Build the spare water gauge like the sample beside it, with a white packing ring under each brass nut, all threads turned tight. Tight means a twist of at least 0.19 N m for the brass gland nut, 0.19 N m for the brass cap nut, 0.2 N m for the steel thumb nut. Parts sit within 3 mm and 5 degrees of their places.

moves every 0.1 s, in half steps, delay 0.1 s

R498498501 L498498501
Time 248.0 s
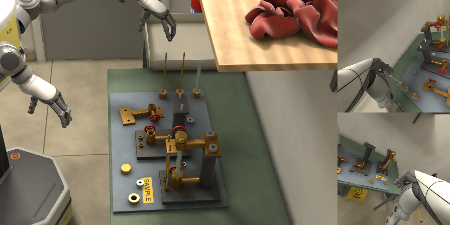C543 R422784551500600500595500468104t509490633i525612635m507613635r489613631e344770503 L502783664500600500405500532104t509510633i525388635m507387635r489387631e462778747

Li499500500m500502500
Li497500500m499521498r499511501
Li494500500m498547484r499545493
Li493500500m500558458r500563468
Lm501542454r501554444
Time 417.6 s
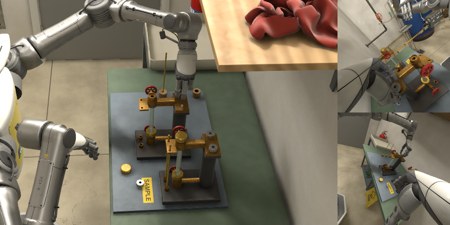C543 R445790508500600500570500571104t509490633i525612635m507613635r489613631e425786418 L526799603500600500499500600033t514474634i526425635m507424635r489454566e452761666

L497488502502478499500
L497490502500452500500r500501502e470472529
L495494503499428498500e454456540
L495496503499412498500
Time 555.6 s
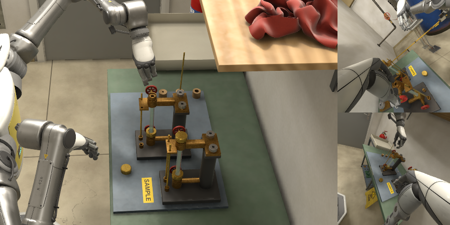C543 R445790507500600500570500571104t509490633i525612635m507613635r489613631e425786418 L496787603518598496478508597007t517466622i518432624m506453580r489457571e423750692

L554508598500474500500
L554510598500476500500e487512514
L553510596502476499500
L552508595502474499500
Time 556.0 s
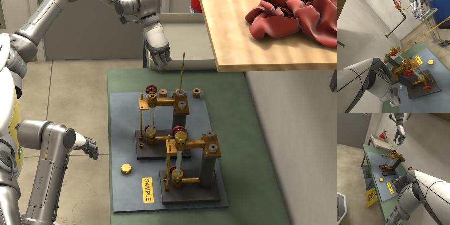C543 R445790508500600500570500571104t509490633i525612635m507613635r489613631e425786418 L508788623517598499461508592007t517466622i518432624m506453580r489457571e419753696

L553508596502474499500
L556508597502474499500
L556510597502474499500e506508499
L554510594501476497500
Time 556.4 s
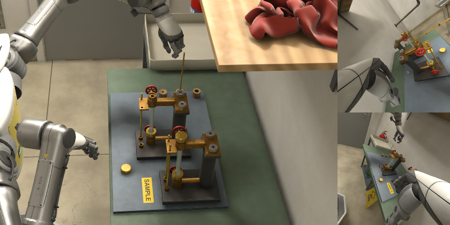C543 R445790508500600500570500571104t509490633i525612635m507613635r489613631e425786418 L520790645517599502444508582007t517466622i518432624m506453580r489457571e419756697

L545512583501478497500
L537518569502480499500
L524524542502488499500
L510526517
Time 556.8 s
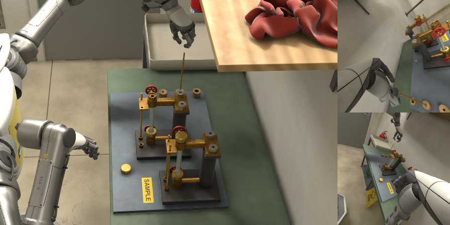C543 R445790508500600500570500571104t509490633i525612635m507613635r489613631e425786418 L530793663516599505431508572007t517466622i518432624m506453580r489457571e421759697

L502516503
L497504499
hold
hold
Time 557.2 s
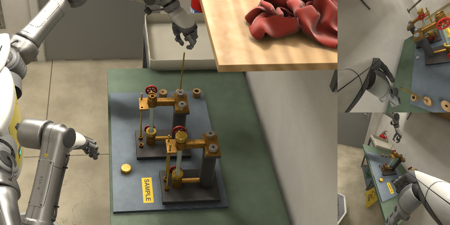C543 R445790508500600500570500571104t509490633i525612635m507613635r489613631e425786418 L532797666517598506430508571007t517466622i518432624m506453580r489457571e422761698

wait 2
L499498498
L498496497
hold
L497498499
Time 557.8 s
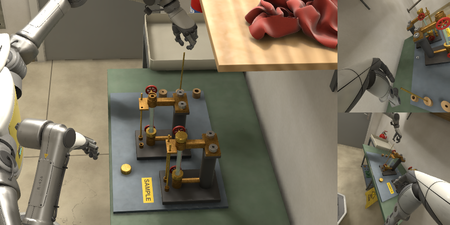C543 R445790508500600500570500571104t509490633i525612635m507613635r489613631e425786418 L532797665517598506430508571007t517466622i518432624m506453580r489457571e422761698

hold
hold
L498512501
L498526501500498500500e501506502
L498534501e501508502
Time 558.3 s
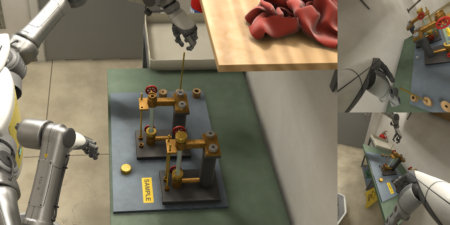C543 R445790508500600500570500571104t509490633i525612635m507613635r489613631e425786418 L532799665517598506430508571007t517466622i518432624m506453580r489457571e422761698

L497532499e502512503
L497530499e502512503
L497524499
L497514499
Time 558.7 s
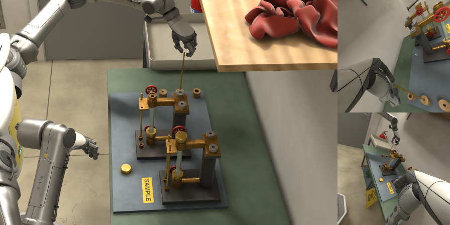C543 R445790508500600500570500571104t509490633i525612635m507613635r489613631e425786418 L532807665517598506429508570007t517466622i518432624m506453580r489457571e422763699

hold
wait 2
Lt500497500i500504500
Lt501495500i501506500
hold
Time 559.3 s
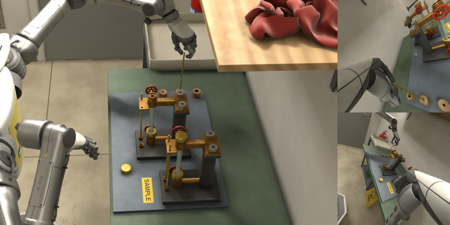C543 R445790508500600500570500571104t509490633i525612635m507613635r489613631e425786418 L532807665517598506429508570007t517466622i518432624m506453580r489457571e421763699

Lt501495500i501506499
Lt501495500i500506500
Lt501495500i500505500
Lt500499500i500501500
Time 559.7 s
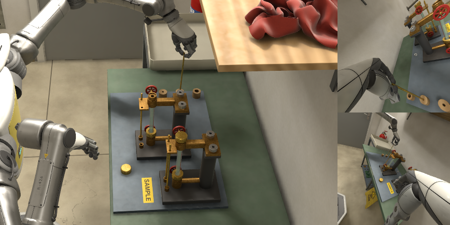C543 R445790508500600500570500571104t509490633i525612635m507613635r489613631e425786418 L532807665517598506429508570000t518460622i519439624m506453580r489457571e421763699

Lt500497498i501503497m500500499r500499499
Lt500494497i501506496m500500496r500500497
Lt500494497r500500497
Lm500500496r500500497
